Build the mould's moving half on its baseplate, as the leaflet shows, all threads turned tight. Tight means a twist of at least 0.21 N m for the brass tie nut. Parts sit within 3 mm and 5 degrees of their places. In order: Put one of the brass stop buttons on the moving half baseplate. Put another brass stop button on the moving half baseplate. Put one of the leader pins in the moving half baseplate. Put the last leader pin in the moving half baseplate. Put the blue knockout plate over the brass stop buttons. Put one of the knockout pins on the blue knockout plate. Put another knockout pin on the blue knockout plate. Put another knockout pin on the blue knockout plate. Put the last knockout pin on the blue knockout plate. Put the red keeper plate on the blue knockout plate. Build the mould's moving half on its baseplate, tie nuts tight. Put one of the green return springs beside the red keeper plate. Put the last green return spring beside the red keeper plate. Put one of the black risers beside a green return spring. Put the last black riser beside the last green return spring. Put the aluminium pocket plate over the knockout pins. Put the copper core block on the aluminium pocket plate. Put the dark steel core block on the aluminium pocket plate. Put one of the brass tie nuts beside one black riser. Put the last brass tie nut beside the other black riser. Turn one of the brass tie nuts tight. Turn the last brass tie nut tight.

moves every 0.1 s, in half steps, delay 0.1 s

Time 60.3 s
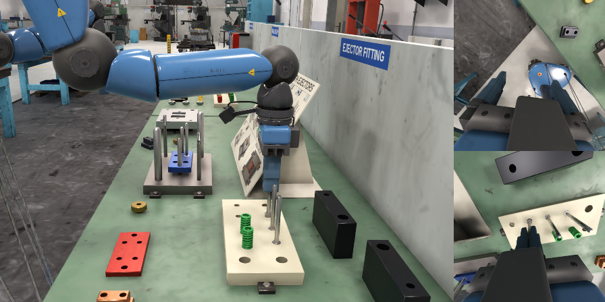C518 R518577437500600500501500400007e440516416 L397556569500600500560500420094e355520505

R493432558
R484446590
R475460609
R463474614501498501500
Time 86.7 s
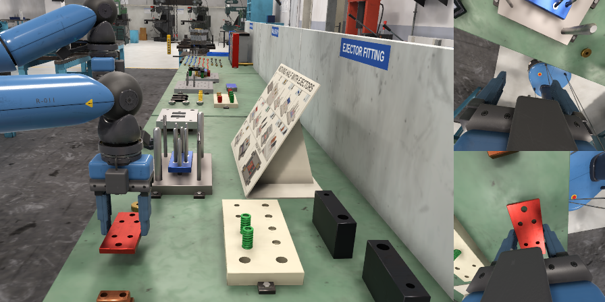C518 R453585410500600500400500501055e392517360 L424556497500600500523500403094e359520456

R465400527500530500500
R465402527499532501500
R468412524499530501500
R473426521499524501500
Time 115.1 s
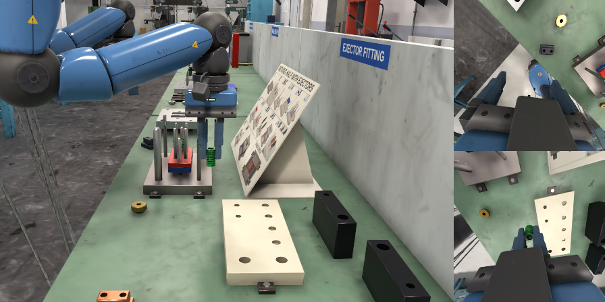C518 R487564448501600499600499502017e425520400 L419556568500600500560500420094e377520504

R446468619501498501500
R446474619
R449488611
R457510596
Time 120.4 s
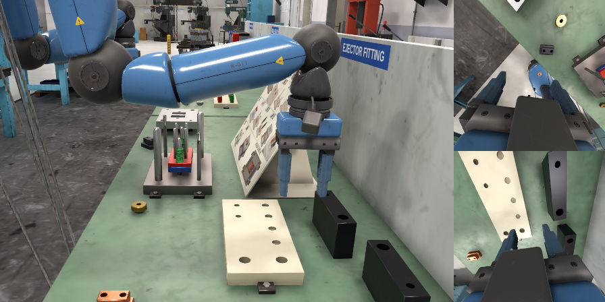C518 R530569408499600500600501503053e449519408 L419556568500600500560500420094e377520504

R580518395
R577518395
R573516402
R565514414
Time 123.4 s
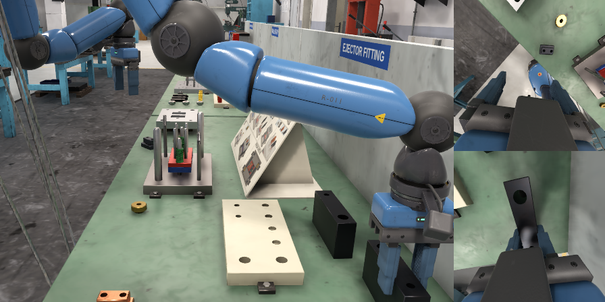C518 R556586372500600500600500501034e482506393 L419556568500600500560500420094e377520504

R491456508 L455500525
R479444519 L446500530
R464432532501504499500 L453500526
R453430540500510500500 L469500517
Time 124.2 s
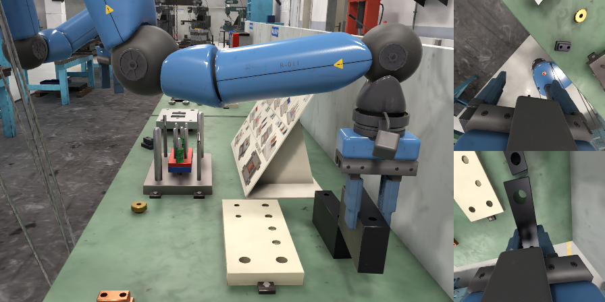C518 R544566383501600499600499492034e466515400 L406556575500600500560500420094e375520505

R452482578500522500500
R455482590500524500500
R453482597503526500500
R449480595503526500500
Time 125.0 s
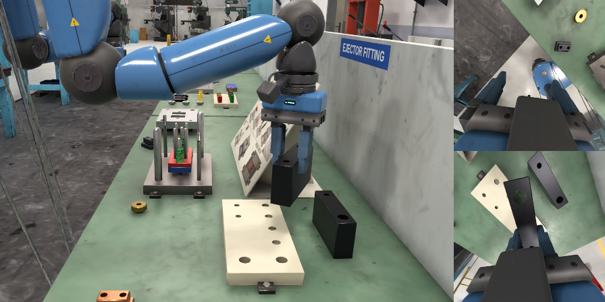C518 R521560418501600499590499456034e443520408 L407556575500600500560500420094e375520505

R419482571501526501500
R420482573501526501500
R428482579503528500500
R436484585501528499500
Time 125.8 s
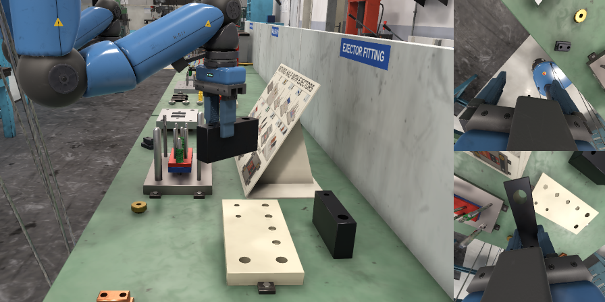C518 R491555453501600499565499424034e432520405 L406556575500600500560500420094e375520505

R517488606503520500500
R527482605501516499500
R525478605501516499500
R513474604501516499500
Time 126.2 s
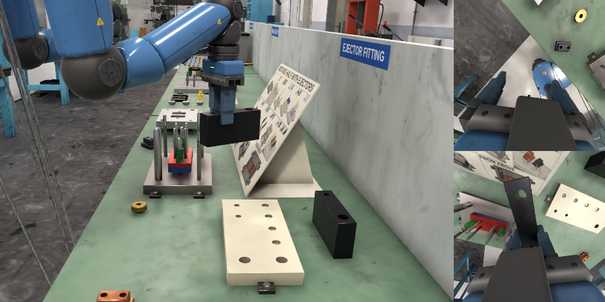C518 R494553476500600499553499415034e444519419 L407556575500600500560500420094e375520505

R495470605501518499500
R477468602501520499500
R463470599501522499500
R457472596503520497500
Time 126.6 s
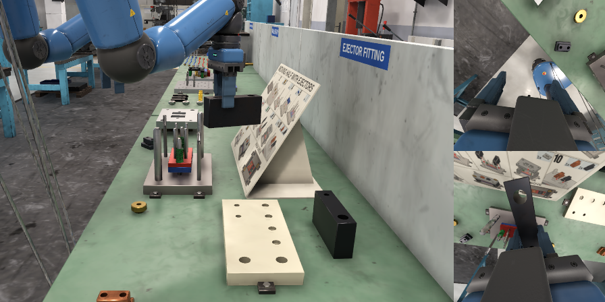C518 R493549498499600498541499409034e452514435 L407556575500600500560500420094e375520505

R454476595503518497500
R452480592501518499500
R441486583501518499500
R426490570501518499500
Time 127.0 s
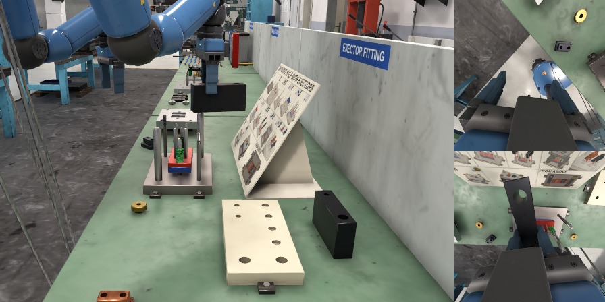C518 R483545519500600499526499404034e453508449 L407556575500600500560500420094e375520505

R411494545501518499500
R405494524501520499500
R412494501501518499500
R427494485500514500500
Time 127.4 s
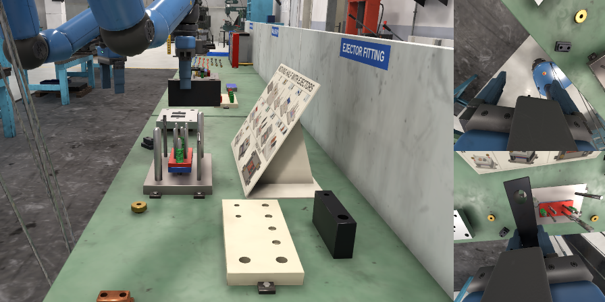C518 R465545530500600499512499401034e446506455 L407556576500600500560500420094e375520505

R445498475500510500500
R460502471
R476504476
R485504484
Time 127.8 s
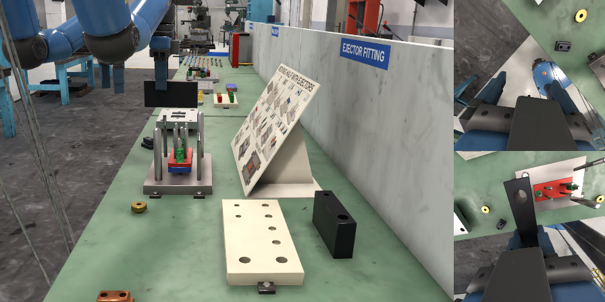C518 R452545526500600499504499400034e441509451 L406556575500600500560500420094e375520505

hold
hold
hold
hold
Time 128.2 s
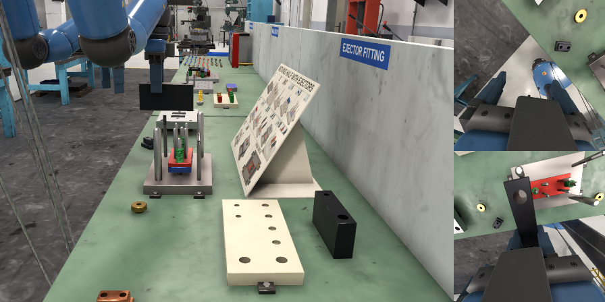C518 R450547524500600499504499400034e440510448 L406556575500600500560500420094e375520505

R500494497
L500498497
hold
L499498499
hold
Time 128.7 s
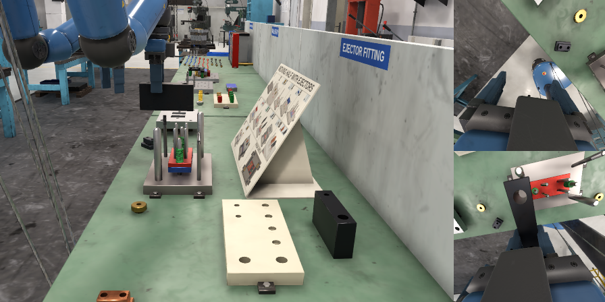C518 R450547524500600499504499400034e440511448 L407556575500600500560500420094e375520505

L499498499
R503494500
R511494501
R524494500502502496500
R533494500
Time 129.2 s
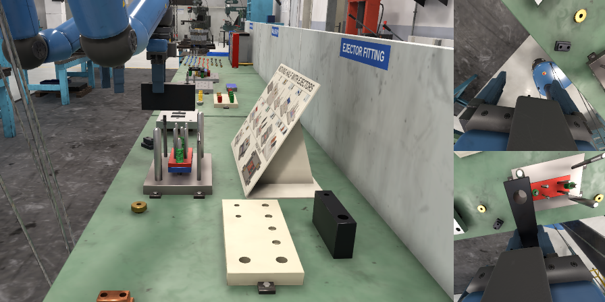C518 R452547524500600499504499400034e441510449 L406556575500600500560500420094e375520505

R538494500
R533494500
R521496500
R511506501
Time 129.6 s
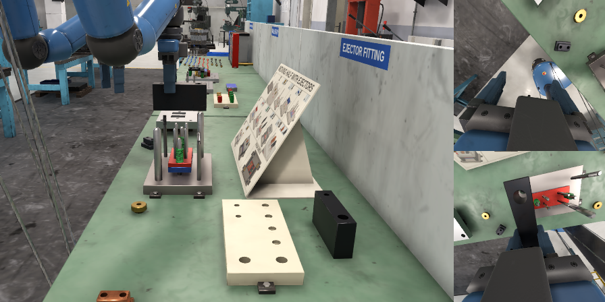C518 R459547524501600500504500400034e443510449 L407556575500600500560500420094e375520505

R503516500
R499522499
R497528497
R499538499
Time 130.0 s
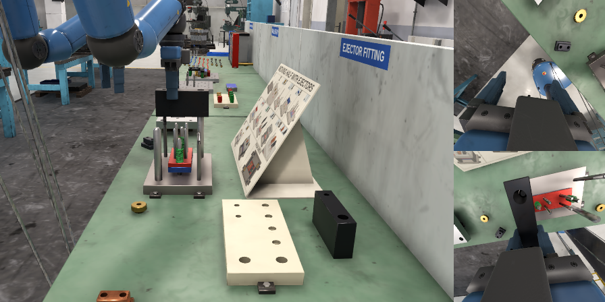C518 R460552525501600500504500400034e443510448 L406556575500600500560500420094e375520505

R499546499
R500550500
R500550500
R499550499
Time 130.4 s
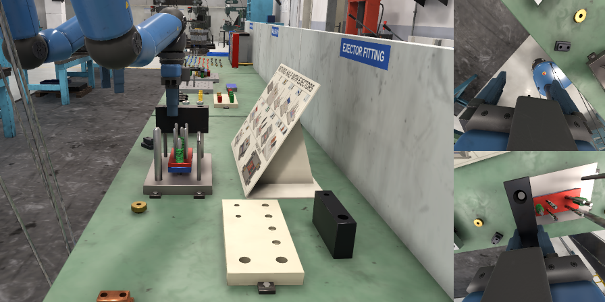C518 R460564525501600500504500400034e443511447 L407556575500600500560500420094e375520505

R499550499
R499548499
R500544500
R500532500
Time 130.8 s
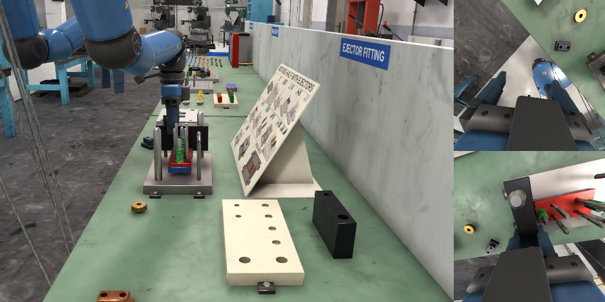C518 R460576525501600500504500400034e443511446 L407556575500600500560500420094e375520505

R500518500
R500504500
hold
R499496499
hold
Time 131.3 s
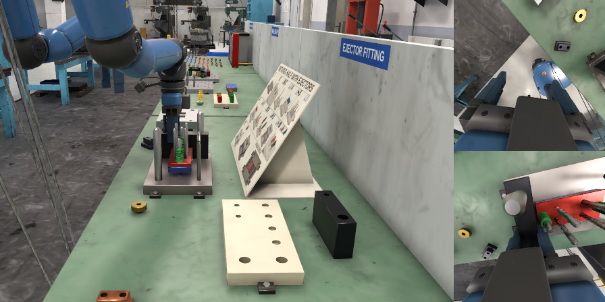C518 R460580525501600500504500400034e443511447 L407556575500600500560500420094e375520505

R499500499501500499520
hold
hold
hold
hold
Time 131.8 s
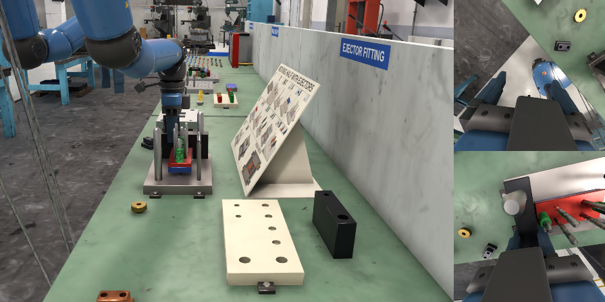C518 R460580525501600500504500400036e443511447 L407556575500600500560500420094e375519505

hold
R501498499
R501480499
R501458499
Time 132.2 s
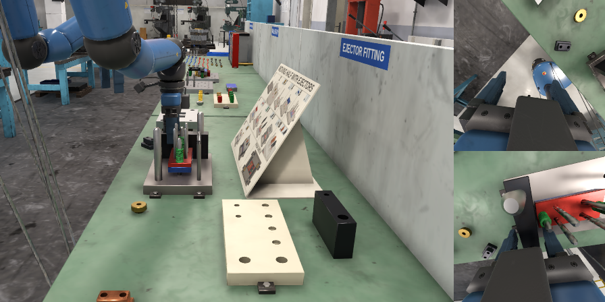C518 R460580524501600500504500400054e443511447 L406556575500600500560500420094e375520505

R506430492
R516410482
R537414458
R561434434
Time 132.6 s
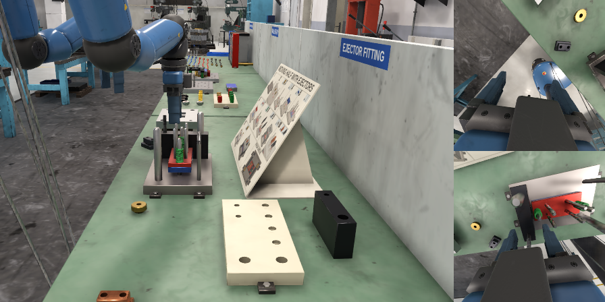C518 R463563522502600501504501400054e443512444 L406556575500600500560500420094e375520505

R579464415
R588488407
R590508402
R590518402499496501500
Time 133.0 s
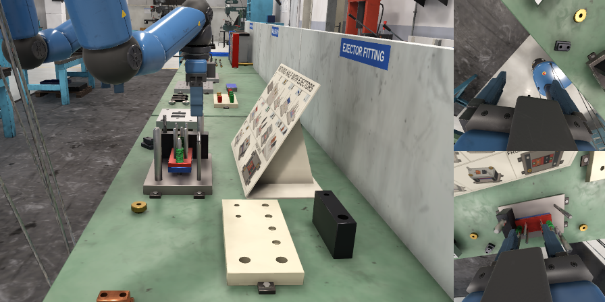C518 R480557503501600501504501400054e446516434 L406556575500600500560500420094e375520505

R590522402497482500500
R590524405499468499500
R588526404499448499500
R588526404499430499500
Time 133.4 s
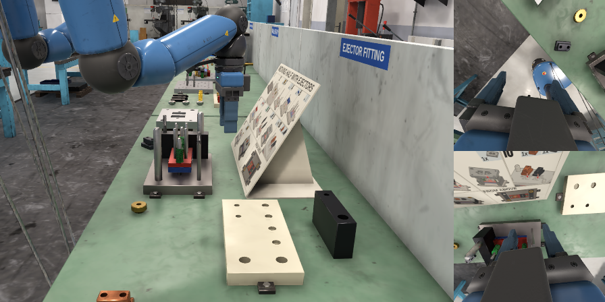C518 R499562483501600501521501402054e448518423 L406556575500600500560500420094e375520505

R588528404500420500500
R591528404500418500500
R591526404499420499500
R590526405499420499500
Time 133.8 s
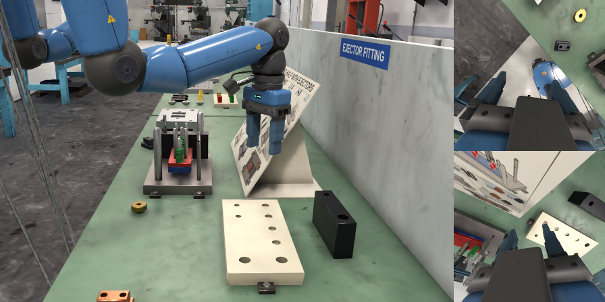C518 R518567462500600501572501431054e451518418 L406555575500600500560500420094e375520505

R590526405499420499500
R587524408499422499500
R575522419499432499500
R561518431499444499500
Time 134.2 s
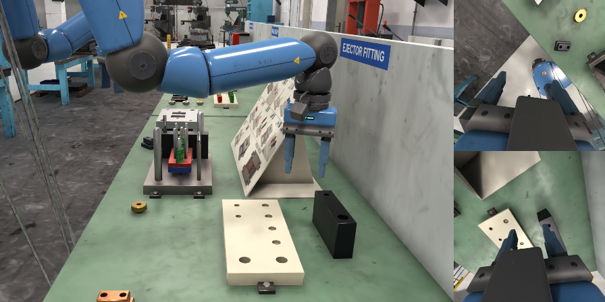C518 R537573442499600501598501482054e460516416 L406556575500600500560500420094e375520505

R544512450499460499500
R527508470499474499500
R513504488
hold
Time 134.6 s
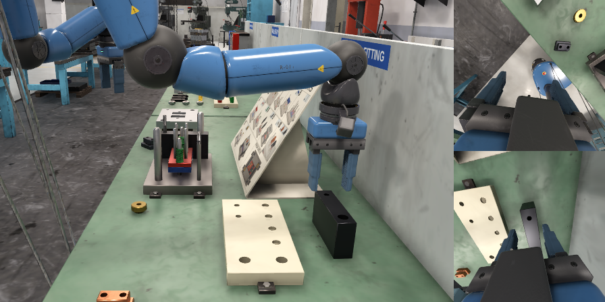C518 R545575433499600500600501509054e467514415 L407555575500600500560500420094e375520505

hold
hold
R499514499
R499528499
R500540500
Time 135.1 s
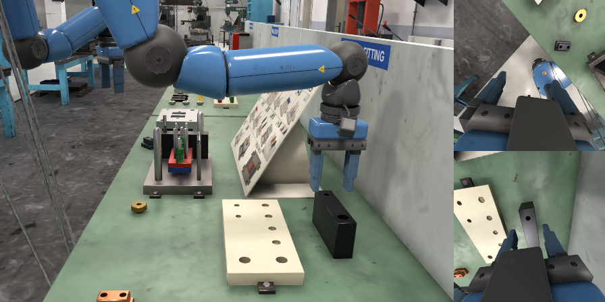C518 R545576433499600500600501509054e468514415 L406556575500600500560500420094e375520505

R501542501500502497500
R500534500
R499522499
R500510500
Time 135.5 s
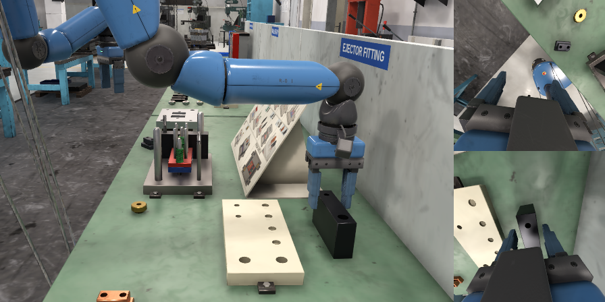C518 R545585433500600500600500508054e468514415 L407556575500600500560500420094e375520505

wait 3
R500500500500500500460
R500500500500500500460
R500500500500500500460
hold
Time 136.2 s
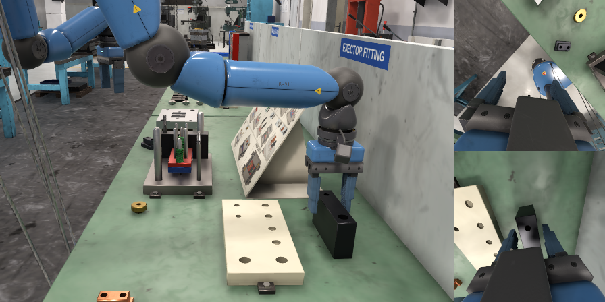C518 R546586433501600500600499508054e468514415 L406556575500600500560500420094e375520505

R500498500500500500460
R500498500500500500463
hold
hold
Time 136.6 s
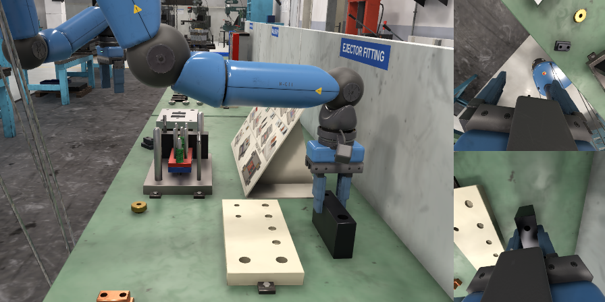C518 R546586433500600500600500508034e469514415 L407556575500600500560500420094e375520505

R500494500500502500500
R499484501500504500500
R498468504500508500500
R498452510499514499500
R495436515499524499500
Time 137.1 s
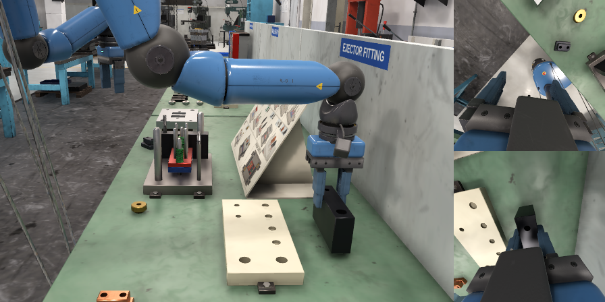C518 R545583433500600501600500503034e468514415 L407556575500600500560500420094e375520505

R492428524500534500500
R491428532500544500500
R491432535499552501500
R493432536499554501500
